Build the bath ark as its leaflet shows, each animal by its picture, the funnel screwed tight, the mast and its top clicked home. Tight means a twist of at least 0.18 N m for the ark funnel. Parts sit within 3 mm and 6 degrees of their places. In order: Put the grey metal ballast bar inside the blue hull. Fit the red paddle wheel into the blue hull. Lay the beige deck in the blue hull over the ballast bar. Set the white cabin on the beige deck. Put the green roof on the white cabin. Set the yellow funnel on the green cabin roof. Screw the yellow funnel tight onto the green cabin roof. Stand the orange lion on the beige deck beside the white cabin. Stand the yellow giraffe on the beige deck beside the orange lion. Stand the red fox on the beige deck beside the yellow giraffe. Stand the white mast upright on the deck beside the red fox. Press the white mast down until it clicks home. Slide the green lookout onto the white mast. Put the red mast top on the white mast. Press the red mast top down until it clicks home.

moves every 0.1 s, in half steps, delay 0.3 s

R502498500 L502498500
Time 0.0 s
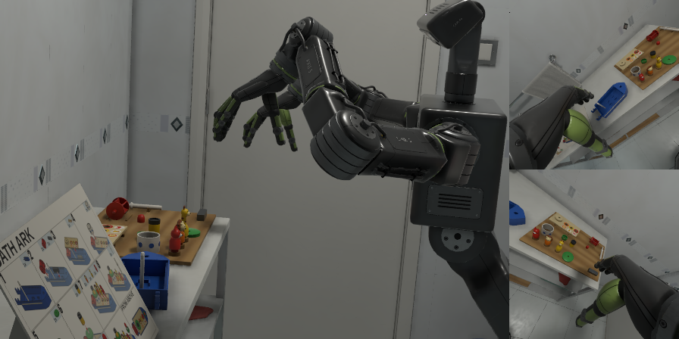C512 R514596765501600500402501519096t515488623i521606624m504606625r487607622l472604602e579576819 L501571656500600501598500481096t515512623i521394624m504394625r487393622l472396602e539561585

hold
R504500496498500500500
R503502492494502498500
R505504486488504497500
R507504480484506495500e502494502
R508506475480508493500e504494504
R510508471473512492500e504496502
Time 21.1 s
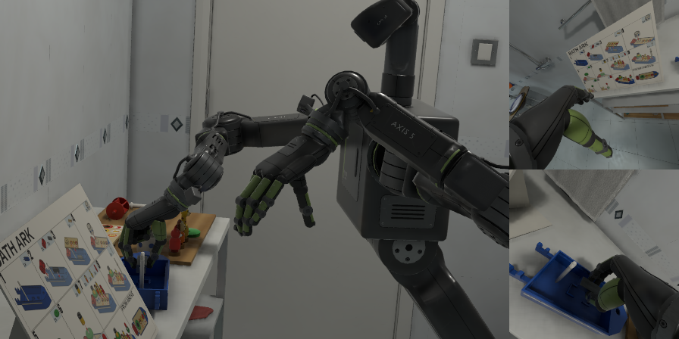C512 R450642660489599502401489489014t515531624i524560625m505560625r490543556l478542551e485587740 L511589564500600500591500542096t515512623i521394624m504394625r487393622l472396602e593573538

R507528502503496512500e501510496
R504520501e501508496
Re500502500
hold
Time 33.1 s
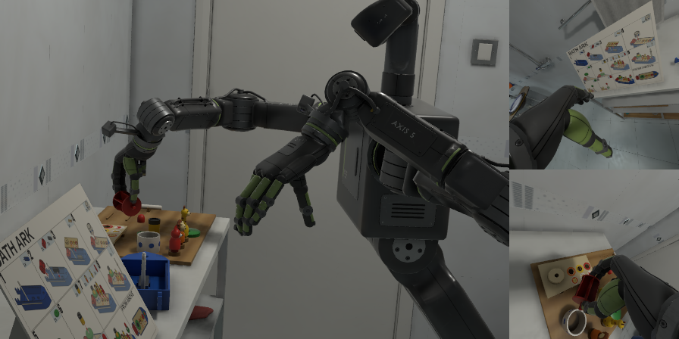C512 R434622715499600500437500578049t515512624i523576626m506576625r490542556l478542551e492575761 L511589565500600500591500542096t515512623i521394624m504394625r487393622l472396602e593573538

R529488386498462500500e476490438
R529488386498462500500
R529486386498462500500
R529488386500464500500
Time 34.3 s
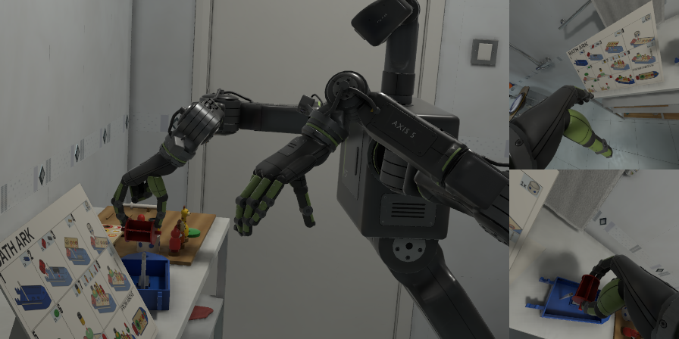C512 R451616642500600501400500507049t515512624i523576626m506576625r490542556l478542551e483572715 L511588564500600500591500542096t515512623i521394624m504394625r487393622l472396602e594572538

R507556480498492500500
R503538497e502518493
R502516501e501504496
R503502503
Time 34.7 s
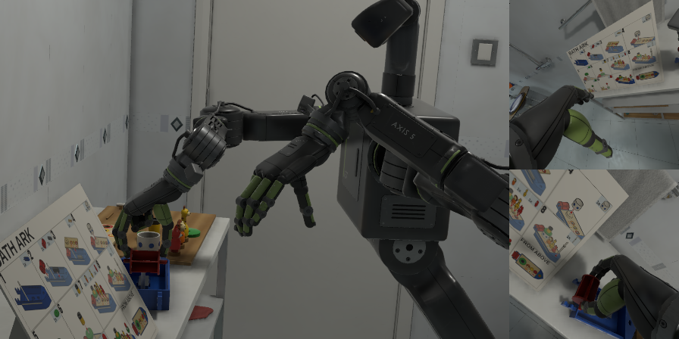C512 R455627627501600501400501490049t516512625i523576626m507576625r490543556l478542551e485579707 L511589564500600500591500542096t515512623i521394624m504394625r487393622l472396602e593573538

hold
hold
R500498502
hold
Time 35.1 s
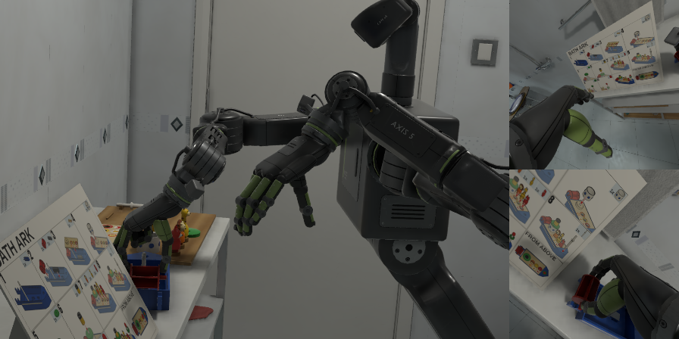C512 R455631626500600500401500490049t516512625i523576626m507576625r490543556l478542551e485580707 L511588564500600500591500542096t515512623i521394624m504394625r487393622l472396602e593573538

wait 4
R503496503
hold
hold
hold
R497500503500498500500
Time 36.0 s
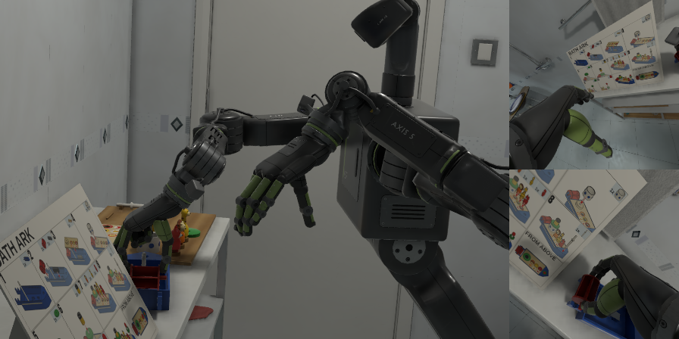C512 R455631626500600500401500490049t516512625i523576626m507576625r490543556l478542551e485580707 L511589564500600500591500542096t515512623i521394624m504394625r487393622l472396602e593573538

R493504504
R495504505500498500500
hold
R502498501
R502498501
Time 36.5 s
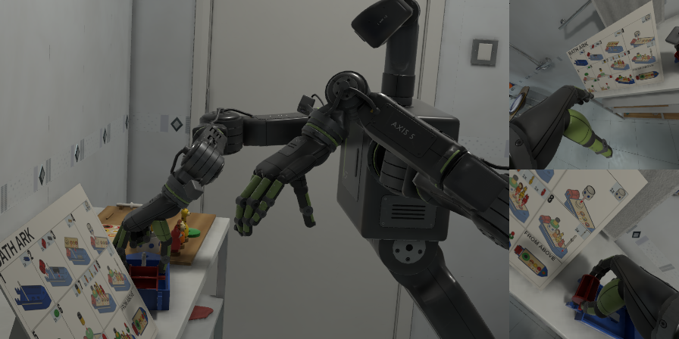C512 R454632627500600500401500489049t516512625i523576626m507576625r490543556l478542551e485580708 L511589564500600500591500542096t515512623i521394624m504394625r487393622l472396602e593573538

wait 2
R502506501
R502516500500500498500
R502526500
R500532502t500519497i500491498m499491498
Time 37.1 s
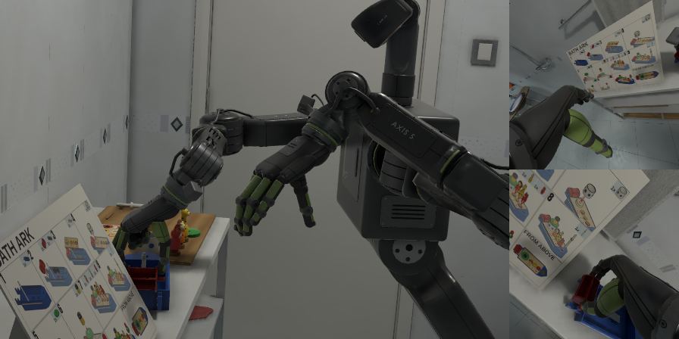C512 R454633627500600500401500488049t516512625i523576626m507576625r490543556l478542551e485581707 L511589564500600500591500542096t515512623i521394624m504394625r487393622l472396602e593573538

R500532502
R503526503
R503514503e504522499
Re504522499
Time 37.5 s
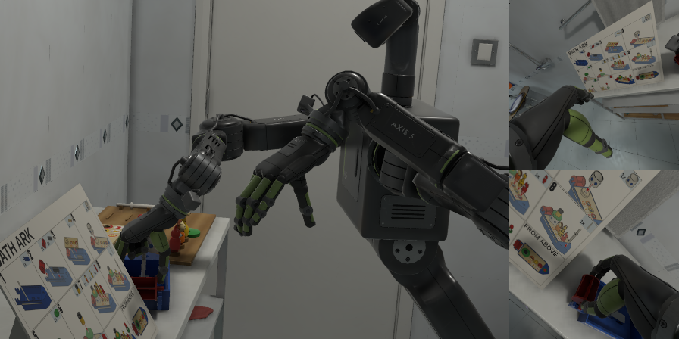C512 R454640626501600500401501488049t515512625i524576625m506576625r490543556l478542551e485585707 L511589564500600500591500542096t515512623i521394624m504394625r487393622l472396602e593573538

hold
R500500502
hold
hold
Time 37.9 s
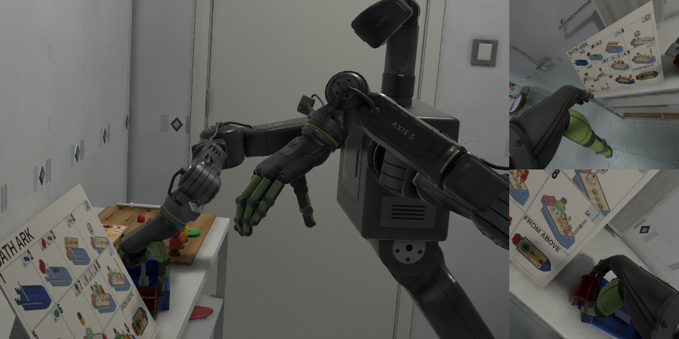C512 R454642627501600500401501488049t515512624i524576625m506576625r490543556l478542551e486588707 L511589564500600500591500542096t515512623i521394624m504394625r487393622l472396602e593573538

hold
Rt500510499i500496499m500496499
Rt499500500i500499500m500499500
Rt500498500i500502500m500502500
Rt500496500i500504500m500504500
Rt500493500i500511500m500512500r500499502l500499501
Ri500512500m500513500r500500504l501498505
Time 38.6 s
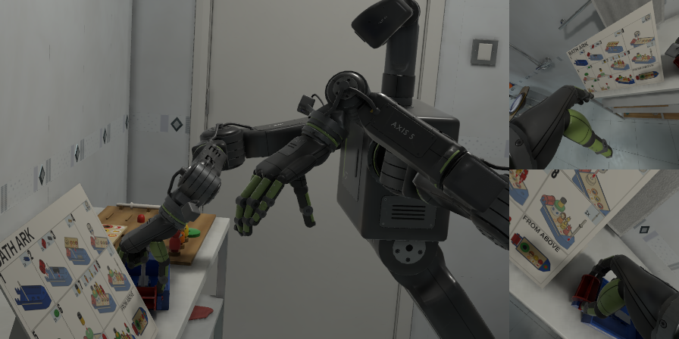C512 R454642627501600500401501488051t515510624i524576625m506576625r490543556l478542551e486588707 L511589564500600500591500542096t515512623i521394624m504394625r487393622l472396602e593573538

Rt500498500i500511500m501512500r500499504l500499504
Rt500502500i500504500m501508500r500497504l501498504
R501482504i500499500m501500500r500498504l500499504
R501454504i500497500m500497500r500499504l500499504
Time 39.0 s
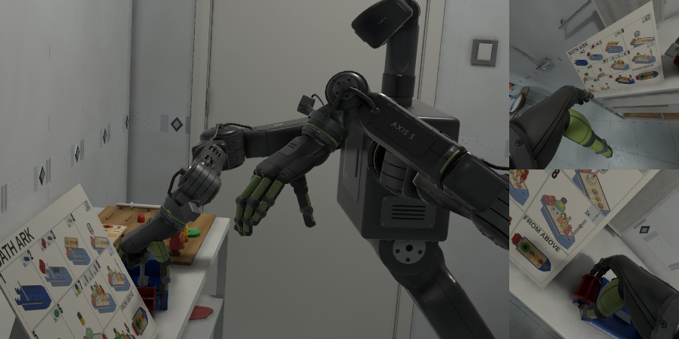C512 R454642626501600500401501488070t515504625i524589625m506589625r490543560l479540554e486588707 L511589564500600500591500542096t515512623i521394624m504394625r487393622l472396602e593573538

R496428517m500496500r500501503
R487416540r500500502
R472428571r500500502l501500501
R462460596500498500500e491476587
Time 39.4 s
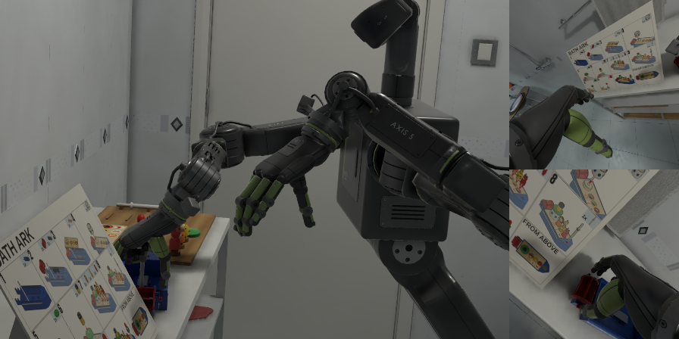C512 R453636627501600500401501488068t515506625i524588625m507589625r490540564l478539558e485584709 L511589564500600500591500542096t515512623i521394624m504394625r487393622l472396602e593573538

R455490610
R454508614500498500500
R454516612
R454518612500498502500e516506591
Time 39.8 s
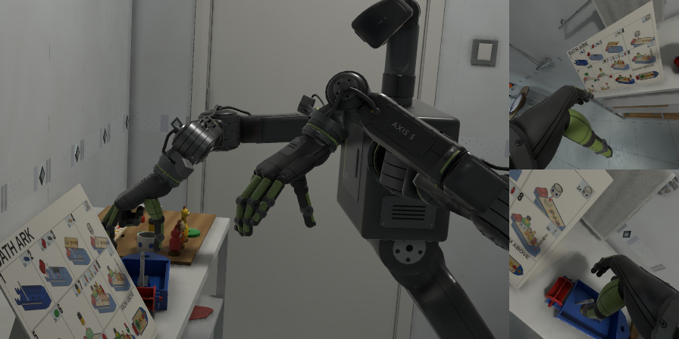C512 R445624646501600500401501488067t515506625i524588625m507588625r490541566l479539559e483580726 L511588565500600500591500542096t515512623i521394624m504394625r487393622l472396602e593573538

R454518612e522504587 Le502496500
R456518614e526506580
R454518614498498500500e528506573
R454520614
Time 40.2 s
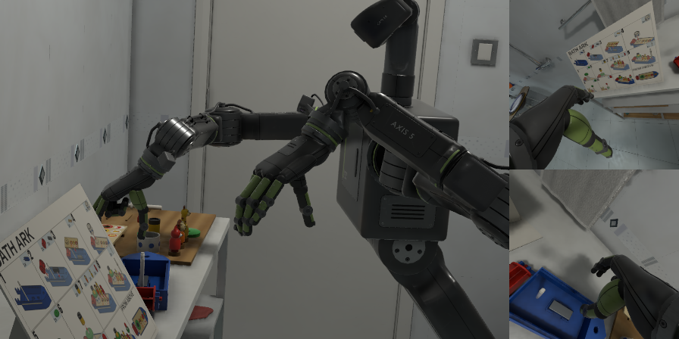C512 R436628667501600500401501486067t515506625i524588625m507588625r490541566l479539559e487582747 L511589564500600500591500542096t515512623i521394624m504394625r487393622l472396602e593573538

R454518612
R456518612500498502500
R459520607
R461522600e520500532
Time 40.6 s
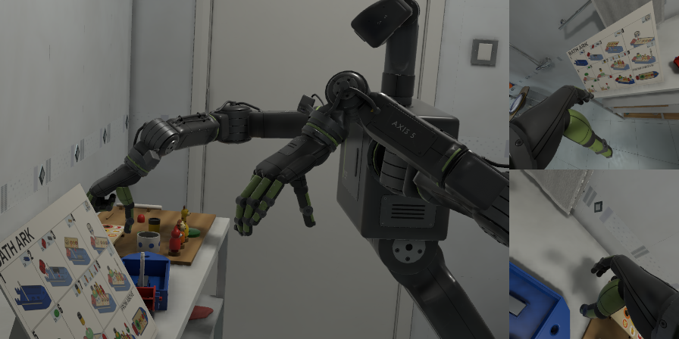C512 R424633695501600500401501485067t515506625i524588625m507588625r490541566l479539559e493583762 L511588565500600500591500542096t515512623i521394624m504394625r487393622l472396602e594572538

R468524580
R479524555
R489522530
R497508513
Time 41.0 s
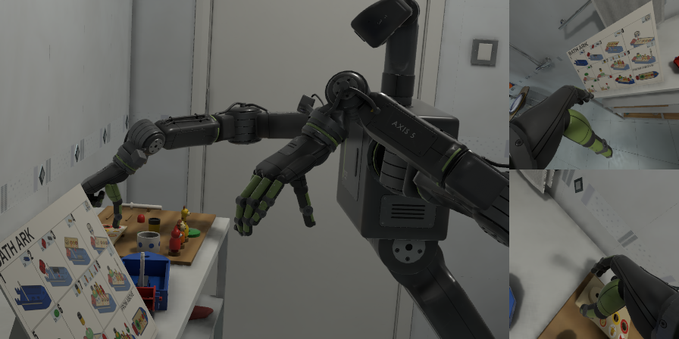C512 R416638714500600500401500484067t515506625i524588625m507588625r490541566l479539559e498584769 L511588565500600500591500542096t515512623i521394624m504394625r487393622l472396602e594572538

R501500504
hold
hold
hold
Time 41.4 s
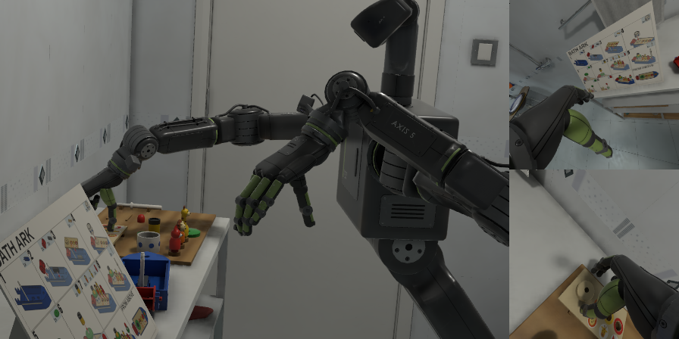C512 R413641719500600500401500484067t515506625i524588625m507588625r490541566l479539559e499586770 L511588565500600500591500542096t515512623i521394624m504394625r487393622l472396602e594572538

hold
hold
R502498500
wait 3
R504510501500498500500t500503500i500497500m500498500
R506522501t501514499i499492500m500493499r500500498l500500498
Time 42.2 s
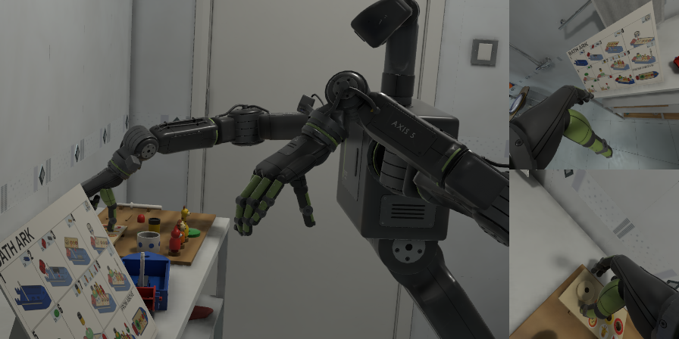C512 R413641719500600500401500484067t515506625i524588625m507588625r490541566l479539559e499586770 L511588565500600500591500542096t515512623i521394624m504394625r487393622l472396602e594572538

R504524501t500505500i499497500m500497500r500499500l500501500
R502518501t501518498i499491500m500490499r500500498l500500498
R502510501t500494500i500502500m500501501r500500501l500500501
hold
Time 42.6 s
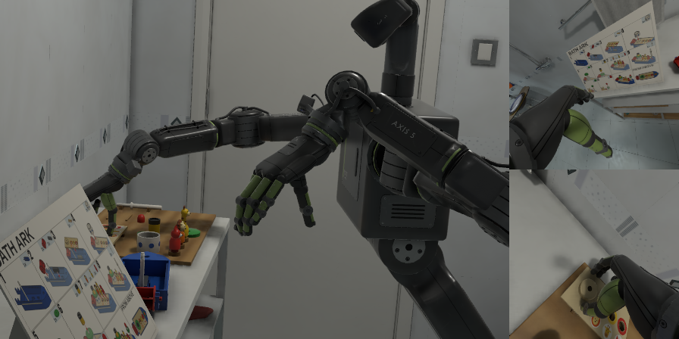C512 R414645719500600500401500483053t515515624i523582625m507583624r490540565l479539558e499587770 L511588565500600500591500542096t515512623i521394624m504394625r487393622l472396602e594572538

Rt499488501i501505500
Rt499492500
Rt500498500m500502500
hold
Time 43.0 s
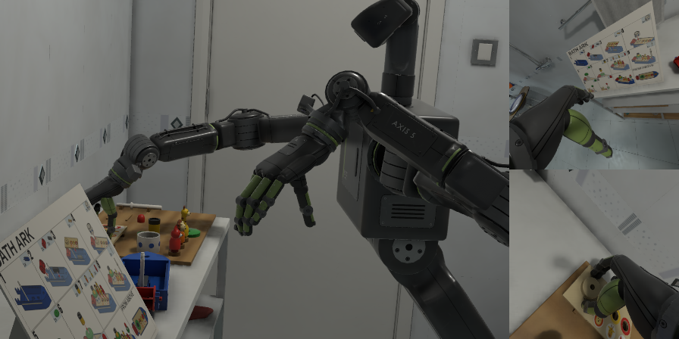C512 R414647719500600500401500483058t515510624i523584625m507583625r490540566l479539559e499588770 L511588565500600500591500542096t515512623i521394624m504394625r487393622l472396602e594572538

Rt500502500m500502500
hold
Rm499502501
R500500500t500502500
Rt500503500i500497500m500499501
R500502502t500505500i500495500m500495500
R499504502t500505500i500495500
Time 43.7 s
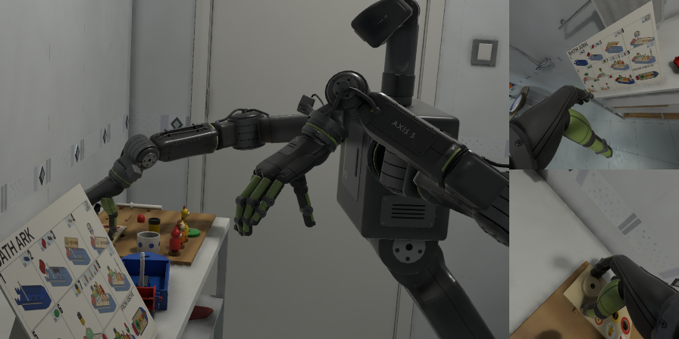C512 R414646719500600500401500483061t515509624i524585625m506584625r490540566l479539559e499588769 L511588565500600500591500542096t515512623i521394624m504394625r487393622l472396602e594572538

R499504502t500505500i500495500m500495500
Ri500495500m500495500
Ri500495500m500495500
Rt500499500i500495500m500495500
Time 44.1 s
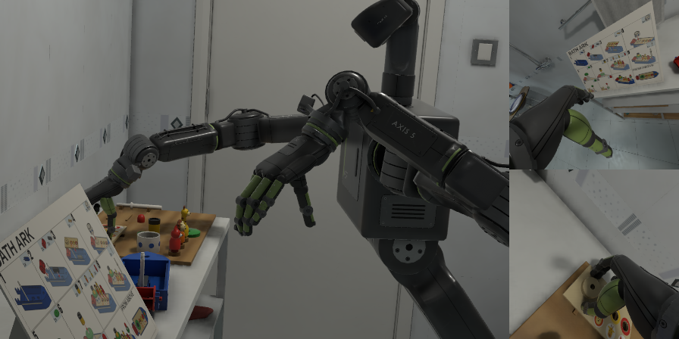C512 R414647719500600500401500483054t515511624i524580625m506581625r490540566l479539559e499588769 L511588565500600500591500542096t515512623i521394624m504394625r487393622l472396602e594572538

Rt500499500i500495500m500495500
Ri500495500m500495500
Ri499500500m500495500
Ri500501500m500495500
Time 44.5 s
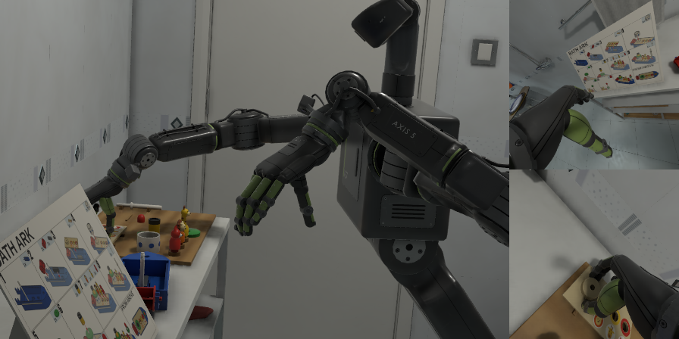C512 R413646719500600500401500483046t515512624i524572625m506574625r490540566l479539559e499588769 L511589564500600500591500542096t515512623i521394624m504394625r487393622l472396602e594572538

Rt500503500i500499500m500499500
Rt501517498i499491499m500493498r500500498l500500499
Rt502530494i498485496m500487495r500500497l500500497
Rt503535490i498482495m499484494l501500497
R502484501t503532491r500500497
R504458499t503534490i498481495m500482494r500500497l501501498
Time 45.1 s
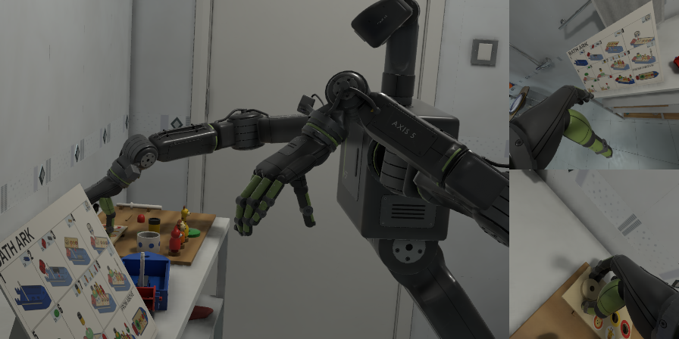C512 R413647719500600500401500483039t515517624i524570625m506571625r490540565l479539559e499588769 L511588564500600500591500542096t515512623i521394624m504394625r487393622l472396602e594572538

R515438476500498502500m500482494l501501498
R532436445502496501500r500500497l500500498
R544446419502494501500t504535489l500500498e484474483
R549460406502494501500r500500497l500500498
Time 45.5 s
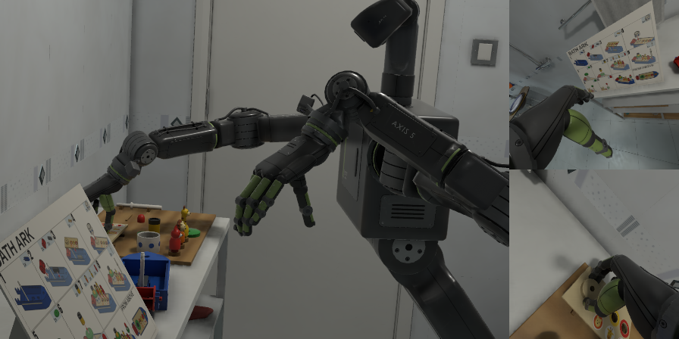C512 R414640717500600500401500483036t514518624i524569625m506570625r490540561l479540555e498586770 L511588565500600500591500542096t515512623i521394624m504394625r487393622l472396602e594572538

R552472401504494499500
R551476399504492499500r499501498l500501498
R553476398502492500500
R554476400502492500500e472490445
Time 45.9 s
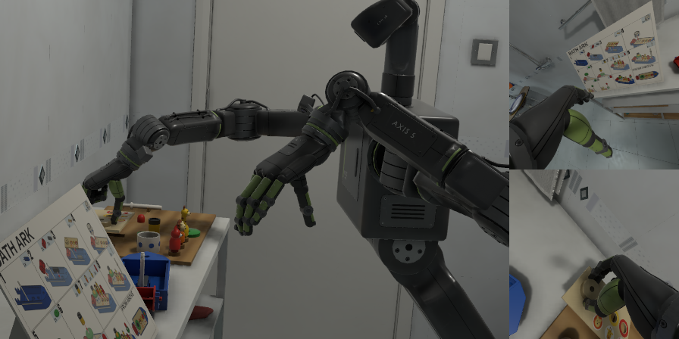C512 R425631698499600502402500479036t514518624i524569625m506569625r491540558l479540553e495582765 L511588564500600500591500542096t515512623i521394624m504394625r487393622l472396602e593573538

R554476400504492499500r500501499l500501499e470482435
R554476400504492501500
R554478400502492501500
R552476401502492500500r500502499
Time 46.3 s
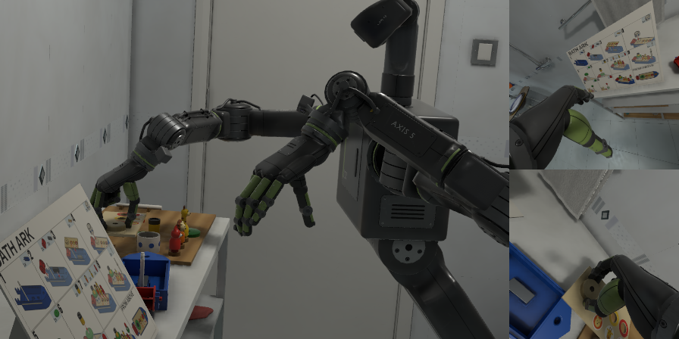C512 R436626675499600505404500473036t514518624i524569625m506570625r490541557l478541551e488580752 L511589564500600500591500542096t515512623i521394624m504394625r487393622l472396602e594573538

R551482405502492500500
R547488414502494501500e488486425
R536498436502496501500 Le502498500
R525506459502496500500
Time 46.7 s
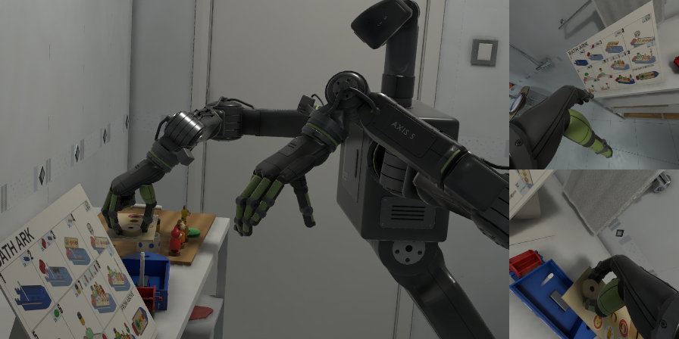C512 R446623656499600507405501468036t514518624i524569625m506570625r490543556l478542551e484578736 L511589564500600500591500542096t515512623i521394624m504394625r487393622l472396602e593573538

R513506478
R507508494
hold
hold
